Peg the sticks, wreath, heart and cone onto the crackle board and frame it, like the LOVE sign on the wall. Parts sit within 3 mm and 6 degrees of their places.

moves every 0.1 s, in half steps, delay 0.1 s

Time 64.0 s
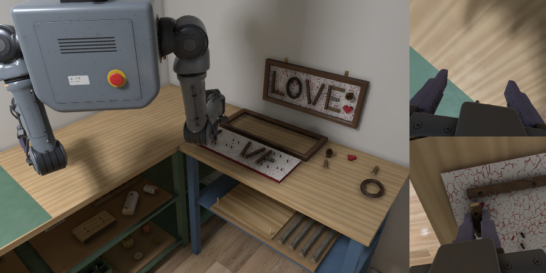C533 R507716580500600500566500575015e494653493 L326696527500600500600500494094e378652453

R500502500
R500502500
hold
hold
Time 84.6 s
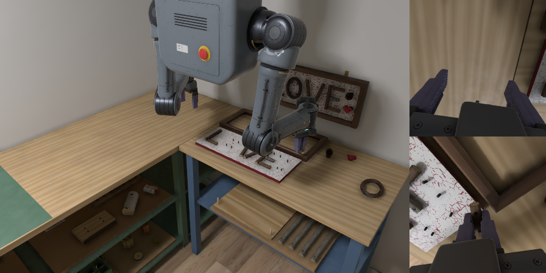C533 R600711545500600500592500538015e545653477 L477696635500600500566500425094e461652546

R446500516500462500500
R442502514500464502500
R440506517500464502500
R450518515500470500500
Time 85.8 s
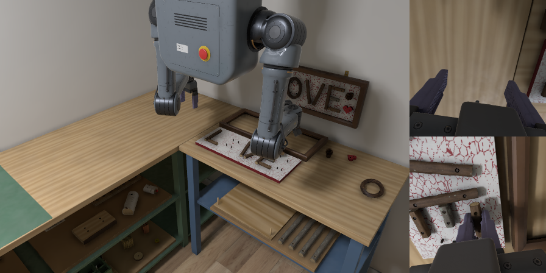C533 R580717551500600500566500575015e550652470 L477696635500600500566500425094e461652546

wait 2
R500502498
R500504498
hold
R500502500
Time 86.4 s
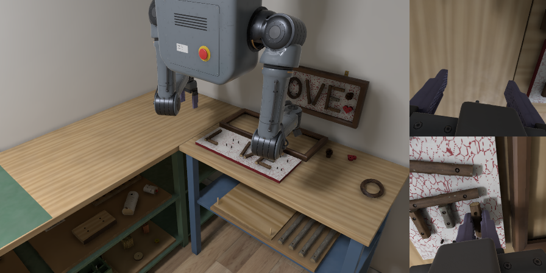C533 R580717551500600500566500575015e551652470 L477696635500600500566500425094e461652546

R500504500
R500504500
R500504500
R500506500
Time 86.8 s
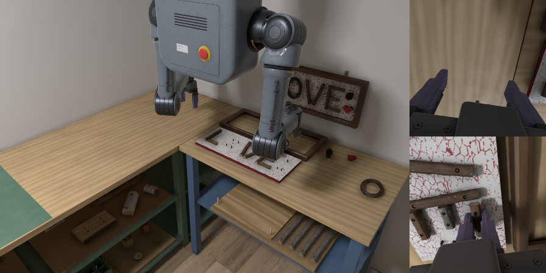C533 R580718551500600500566500575015e551652470 L477696635500600500566500425094e461652546

R500508500
R500512500
R500514500
R500512500
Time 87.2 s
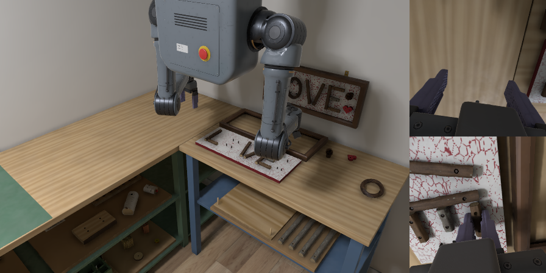C533 R580720551500600500566500575015e553652469 L477696635500600500566500425094e461652546

hold
hold
R500502500500500500510
R500502500500500500509
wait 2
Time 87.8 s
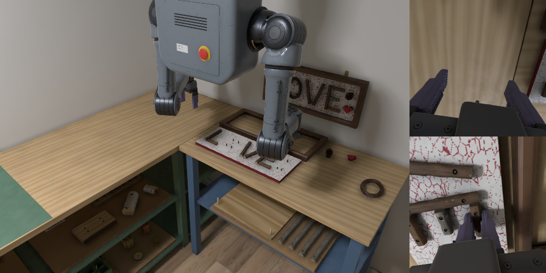C533 R580721551500600500566500575015e555652469 L477696635500600500566500425094e461652546

hold
hold
R502496500
R504476499
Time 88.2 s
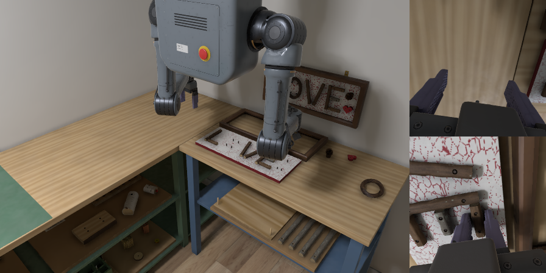C533 R580721551500600500566500575024e555652469 L477696635500600500566500425094e461652546

R513456496500504500513
R541456489500514500500
R569470478500524500528
R590484470500532498500
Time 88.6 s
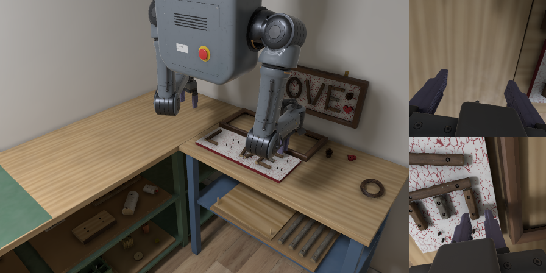C533 R586713549499600500571500570024e547652472 L477696635500600500566500425094e461652546

R595496465500536498539
R591500464500538500500
R585500465500538500522
R581500463500538498500
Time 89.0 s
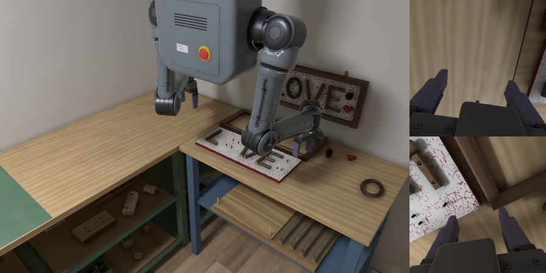C533 R606712541499600501588500548072e545653479 L477696635500600500566500425094e461652546

R579498462500538498512
R574500458500538500500
R572500459500538500505
R569500455498538498500
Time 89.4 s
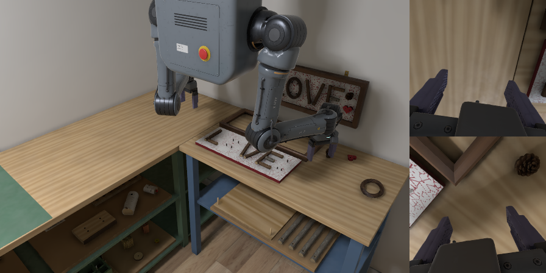C533 R623712532499600501598501520094e548653484 L477696635500600500566500425094e461652546

R569498451498538498500
R568500449500538500500
R566500448500538500500
R565498444500536498500
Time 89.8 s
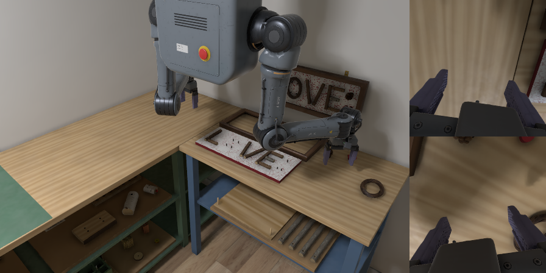C533 R638712521499600501600501491094e555654487 L477696635500600500566500425094e461652546

R566498437500536498500
R567500433500538500500
R566502427498538500500
R561508430498532500500
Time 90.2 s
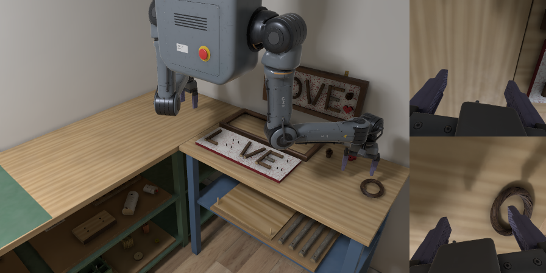C533 R654713505499600500592501460094e567653488 L477696635500600500566500425094e461652546

R552516438500528498500
R533530460500520498500
R517540479500512500500
R505528493500506500500
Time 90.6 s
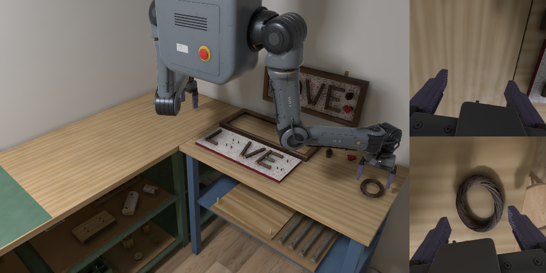C533 R662717495500600500584500446094e573652486 L477696635500600500566500425094e461652546

hold
hold
R500500500
hold
R503506504
